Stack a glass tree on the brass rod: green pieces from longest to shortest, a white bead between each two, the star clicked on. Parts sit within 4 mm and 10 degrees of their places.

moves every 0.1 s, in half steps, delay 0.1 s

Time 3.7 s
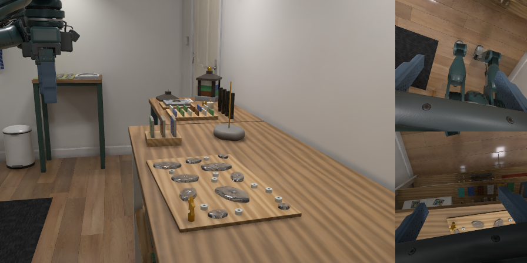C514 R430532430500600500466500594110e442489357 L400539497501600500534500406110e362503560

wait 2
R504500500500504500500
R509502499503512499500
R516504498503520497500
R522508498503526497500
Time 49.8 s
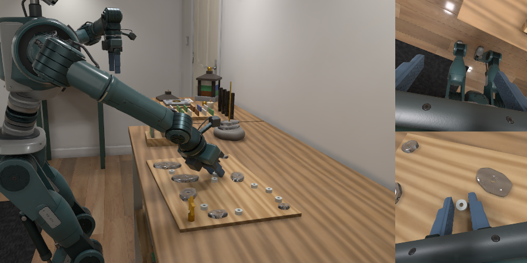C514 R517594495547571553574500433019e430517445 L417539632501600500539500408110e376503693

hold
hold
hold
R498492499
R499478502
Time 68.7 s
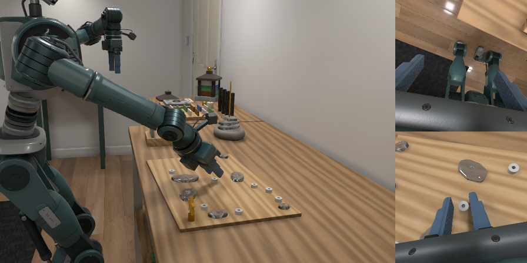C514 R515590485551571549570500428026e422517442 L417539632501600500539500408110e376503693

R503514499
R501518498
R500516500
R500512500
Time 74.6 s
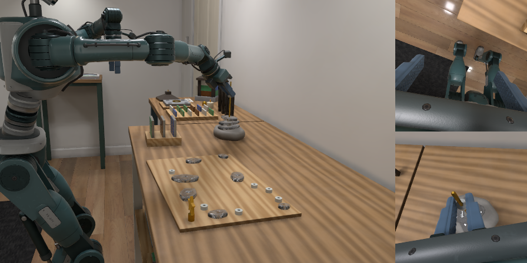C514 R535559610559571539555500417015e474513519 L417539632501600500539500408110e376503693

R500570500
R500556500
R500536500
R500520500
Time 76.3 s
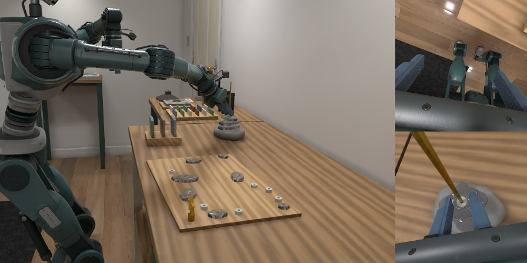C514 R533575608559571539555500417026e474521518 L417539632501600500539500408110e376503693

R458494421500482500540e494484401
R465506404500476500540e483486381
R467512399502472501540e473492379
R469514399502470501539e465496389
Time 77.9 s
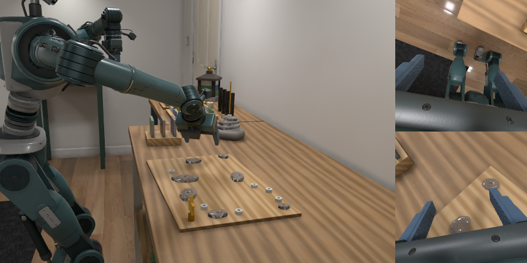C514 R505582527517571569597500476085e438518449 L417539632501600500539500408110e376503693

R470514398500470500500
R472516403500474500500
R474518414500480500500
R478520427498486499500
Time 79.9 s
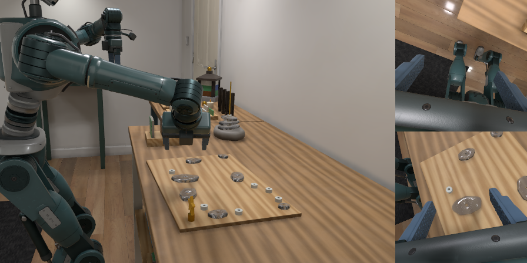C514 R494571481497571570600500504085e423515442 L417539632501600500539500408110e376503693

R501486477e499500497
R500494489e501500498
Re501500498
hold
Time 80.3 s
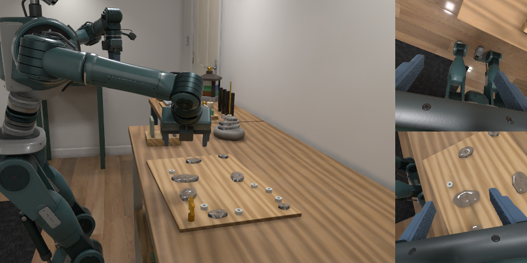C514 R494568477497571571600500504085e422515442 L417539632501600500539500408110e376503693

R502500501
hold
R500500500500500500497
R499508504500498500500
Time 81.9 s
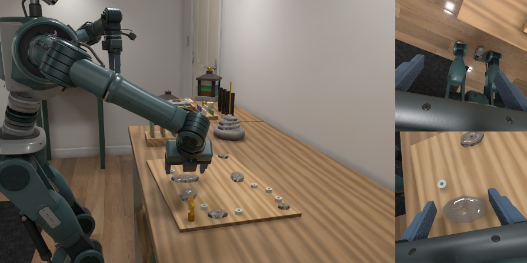C514 R494590488490571570599500514082e433518446 L417539632501600500539500408110e376503693

hold
R500506500
R500514500
R500518500
R500516500
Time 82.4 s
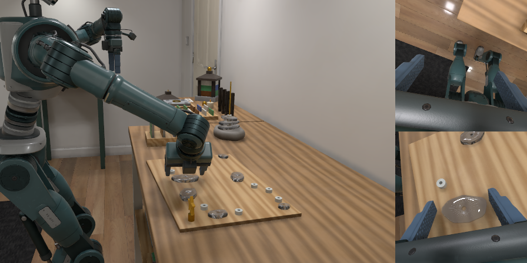C514 R494592488490570570599500514082e433518447 L417539632501600500539500408110e376503693

R500512500
R501508498
R501504498
R500504500
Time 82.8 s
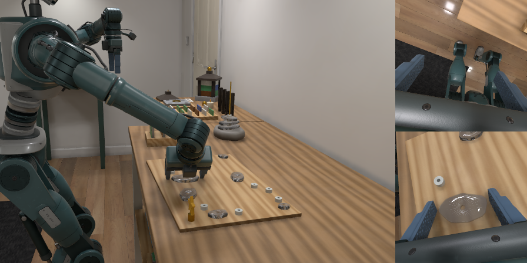C514 R494594488490570570599500514082e434519447 L417539632501600500539500408110e376503693

R500504500498500499500
R500504500498500499480
hold
hold
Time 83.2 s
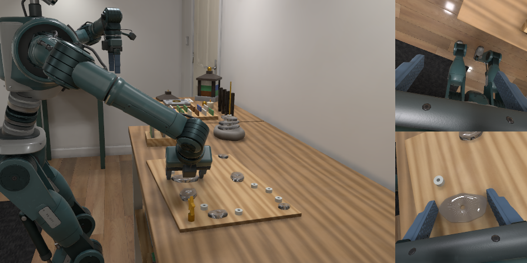C514 R494594488490571570599499514075e434519447 L417539632501600500539500408110e376503693

hold
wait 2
R500492500
R499478502
R504456512500502500500
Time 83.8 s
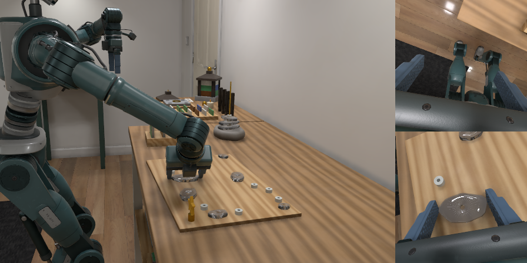C514 R494593488490571570599500514074e434519447 L417539632501600500539500408110e376503693

R509444525500508500500
R519444550502516501500
R526450575502522501500
R532452592500524500500
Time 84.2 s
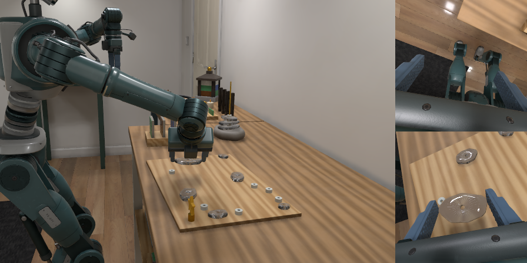C514 R497583496496571571600500506074e430517445 L417539632501600500539500408110e376503693

R533454595500526500500
R532454597501528498500
R533454595501528498500
R533454595500528500500
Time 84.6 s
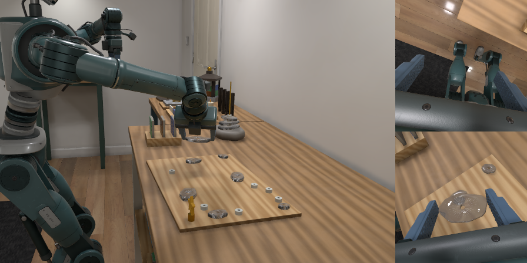C514 R503573516510571570599500487074e432516446 L417539632501600500539500408110e376503693

R533454595502528501500
R533454595502530501500e543492528 Le500502500
R533452595500530500500e549488534
R532452592500528500500e555486541
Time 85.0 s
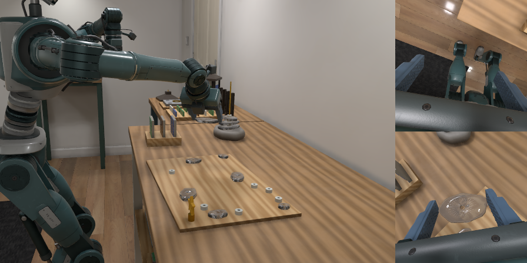C514 R511563537524571566594500466074e440516451 L417539632501600500539500408110e376503693

R530456592502528501500e555484550
R532456592502528501500
R532456592500528500500
R532454592500528500500
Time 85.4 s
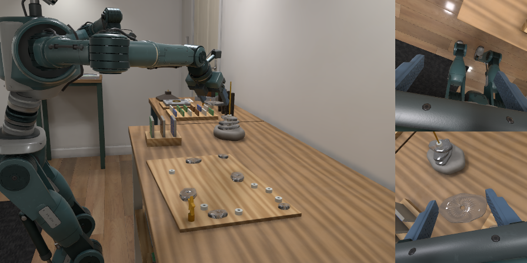C514 R518553557536571561586500448074e452513461 L417539632501600500539500408110e376503693

R532454592500530500500
R532456592500530500500
R532458592500528500500
R533462595500526500500e540464606
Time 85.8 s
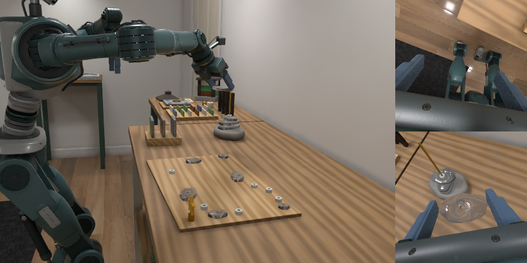C514 R525543577548571551573500431074e464507478 L417539632501600500539500408110e376503693

R533468595501524498500
R531480596501522498500
R530494592500518500500
R525504577500514500500
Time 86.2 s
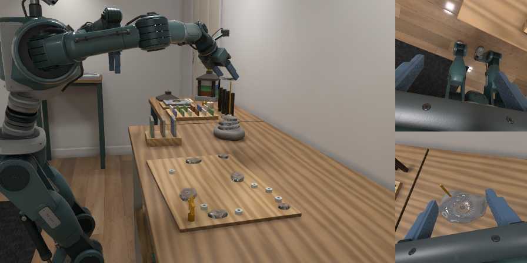C514 R531538598556571542560500420074e472501502 L417539632501600500539500408110e376503693

R519510559500508500500
R513512537500504500500
R509512525
hold
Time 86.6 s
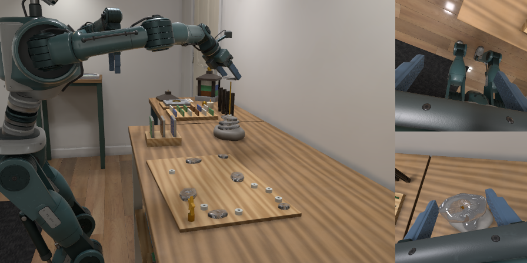C514 R535539609559571539555500417074e473502519 L417539632501600500539500408110e376503693

hold
hold
hold
R501502503
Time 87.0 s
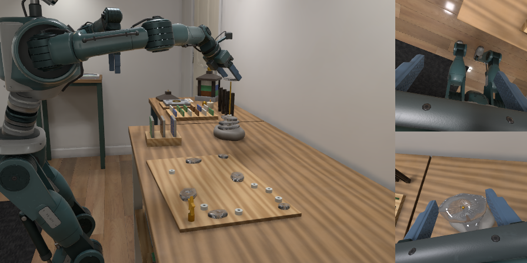C514 R536540610559571539556500417074e473502520 L417539632501600500539500408110e376503693

R502506505
R503508503
R502510501
R500514500
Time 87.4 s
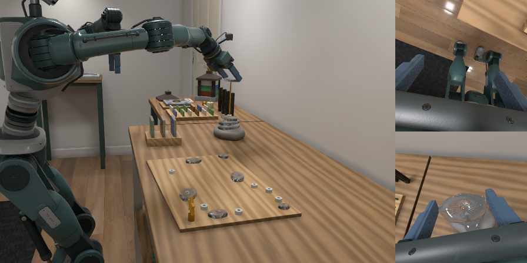C514 R536541611559571539555500417074e473503521 L417539632501600500539500408110e376503693

R498522499
R498538499
R500556500
R500570500
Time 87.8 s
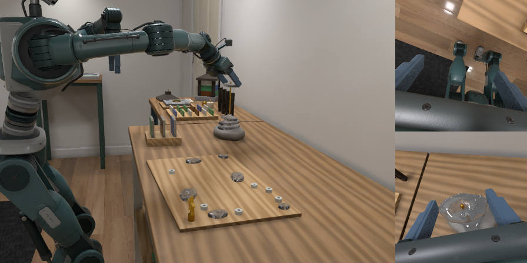C514 R536548611559571539555500417074e473505521 L417539632501600500539500408110e376503693

R500578500
R500582500
R501576498e500530504
R498564499
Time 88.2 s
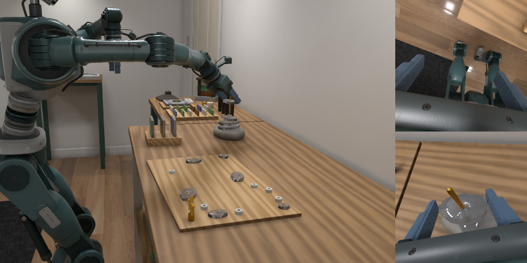C514 R536566611559571539555500417074e474515522 L417539632501600500539500408110e376503693

R498550499
R498534499
R500518500
R500508500
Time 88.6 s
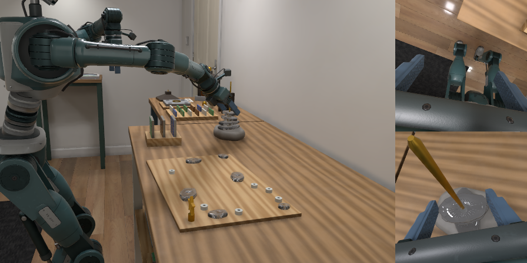C514 R536574611559571539555500417074e473518523 L417539632501600500539500408110e376503693

hold
hold
R500500500500500500510
R500498500
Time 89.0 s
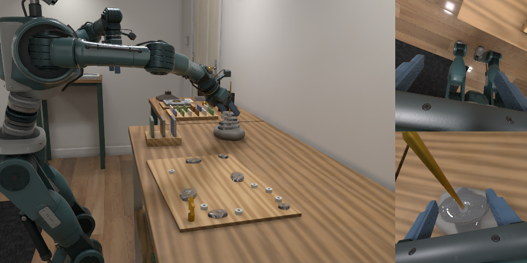C514 R536574611559571539555500417074e473519523 L417539632501600500539500408110e376503693

R497490497
R488480491500500500460
R471476476500498500460
R455480456500494500460
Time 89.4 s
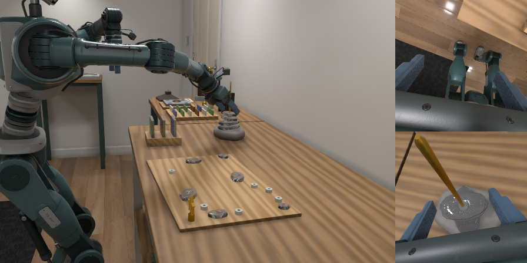C514 R534572609559571539556500417078e474517521 L417539632501600500539500408110e376503693

R450492431502484501460
R452506410500474500461e489490382
R454514400500468500500e478490377
R454516398499466502500
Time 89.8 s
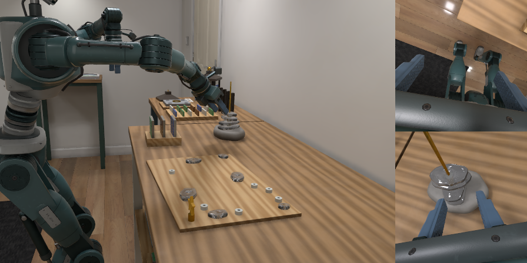C514 R524571594553570547566499425042e473515502 L417539632501600500539500408110e376503693

R456520399499466502500
R457520397500466500500
R457518397502466501500
R457518397499466502500
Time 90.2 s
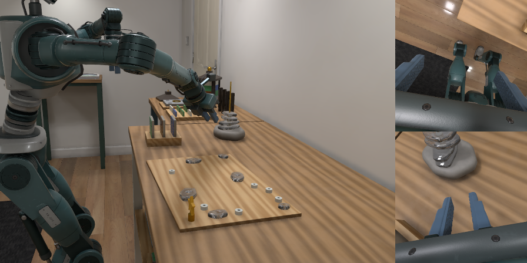C514 R515575572540571558583499444026e464514477 L417539632501600500539500408110e376503693

R458518399499468502500
R458518399500468500500
R458518399500466500500
R458518399500466500500
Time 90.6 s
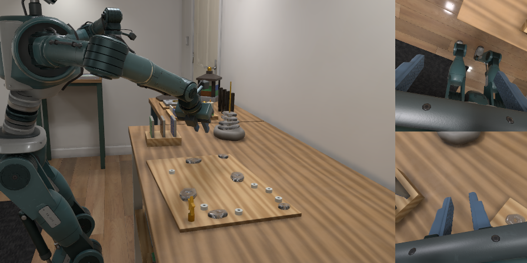C514 R505578550525571566594500465026e450515459 L417539632501600500539500408110e376503693

R457518397500466500500
R455518396500464500500
R455516396500464500500
R456516399500466500500
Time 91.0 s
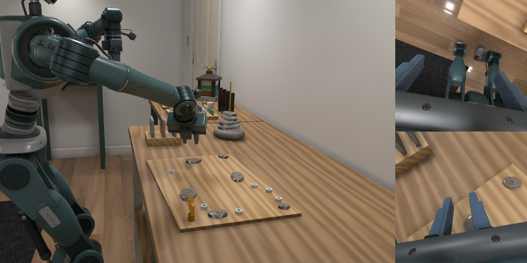C514 R496582528508571570599500489026e437516449 L417539632501600500539500408110e376503693

R460520405500472500500
R465522415500478500500e469504486
R469524425500484500500e477504489
R475524438500490500500e481502493
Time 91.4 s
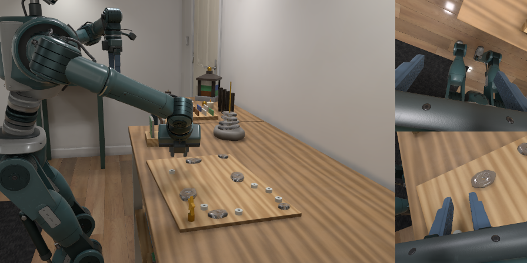C514 R488586508495570571600500508026e428516444 L417539632501600500539500408110e376503693

R484520455e487498495
R488516471e493500497
R493510484e496500499
Re500500500
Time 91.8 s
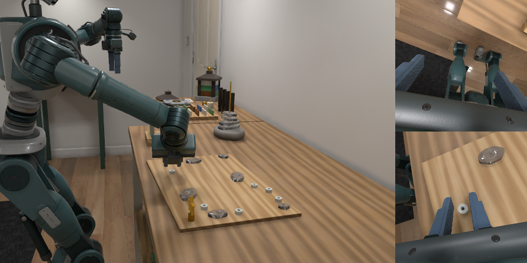C514 R484590500493570571599500511026e425516443 L417539632501600500539500408110e376503693

hold
hold
R500506500
R500512500
R500518500
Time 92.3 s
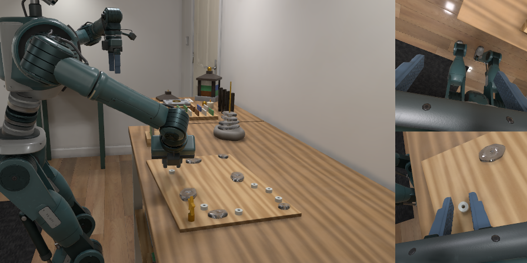C514 R484591499493570571599500511026e425516443 L417539632501600500539500408110e376503693

R500518500
R500512500
R500508500
hold
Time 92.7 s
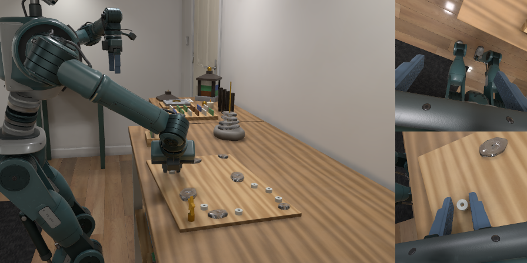C514 R484594499493570571599500511026e426516443 L417539632501600500539500408110e376503693

hold
R500502500497500501474
hold
hold
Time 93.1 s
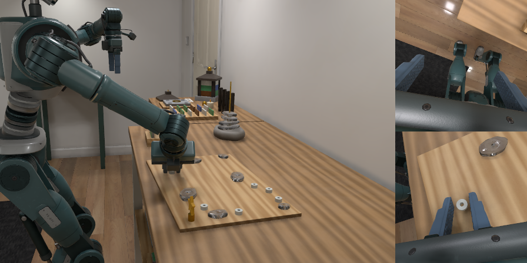C514 R484594499493571570599500510021e427517443 L417539632501600500539500408110e376503693

hold
hold
hold
R498492499
R499478502
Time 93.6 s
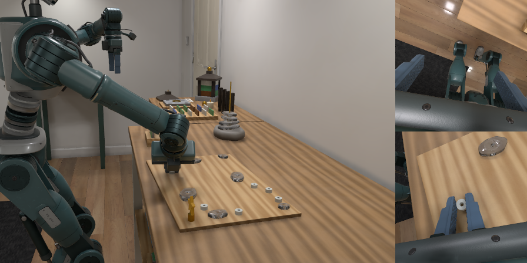C514 R484594499493571570599500510015e427517443 L417539632501600500539500408110e376503693

R506456513500502500500
R513440527502508501500
R526440553501516498500
R536446577501524498500
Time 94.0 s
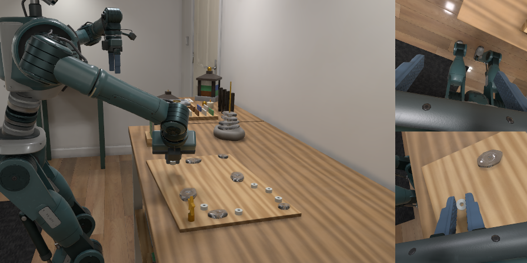C514 R486585503495571570600500506015e424515442 L417539632501600500539500408110e376503693

R542450590500528500500
R543450592502528501500
R542448594502530501500
R543450592500530500500
